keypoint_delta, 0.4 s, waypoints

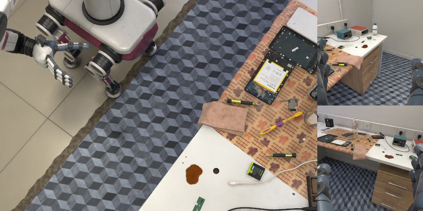R -283 1431 662, 95 8 -32, -30 -19 -94, 126, tips 0 -75 145, 23 74 147, 0 74 147, -23 74 147. L 129 1387 966, -9 7 -99, -99 6 10, 126, tips 0 76 145, 23 -74 147, 0 -74 147, -23 -74 147. Camera 1689, 0 94 34, 100 1 0

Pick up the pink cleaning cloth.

R581544435448569572555542566 L500500500
